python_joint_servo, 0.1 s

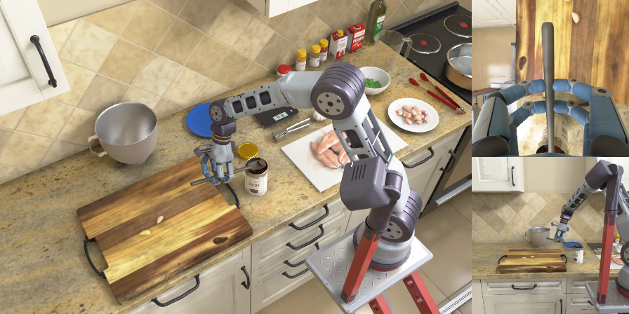R joints -29 27 102 25 54 12, 680 343 161, -17 30 -94, 98 6 -16, 5, tips 18 -11 129, 18 10 129, -18 10 129, -18 -11 128. Torso joints 472. Base. Camera -145 748 1339, 56 -33 -76, -52 -85 -2
arm.servo_j([-0.515, 0.465, 1.786, 0.444, 0.944, 0.206])
arm.gripper.move(0.005)
arm.move_thumb(0.018, -0.011, 0.129)
arm.move_index(0.018, 0.010, 0.129)
arm.move_middle(-0.018, 0.010, 0.129)
arm.move_ring(-0.018, -0.011, 0.128)
torso.move(0.472)
base.move(0.000, 0.000, 0.000)

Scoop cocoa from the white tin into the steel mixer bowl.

arm.servo_j([-0.577, 0.520, 1.726, 0.281, 0.973, 0.385])
arm.gripper.move(0.000)
arm.move_thumb(0.018, 0.005, 0.117)
arm.move_index(0.018, -0.017, 0.108)
arm.move_middle(-0.018, -0.017, 0.108)
arm.move_ring(-0.018, 0.015, 0.109)
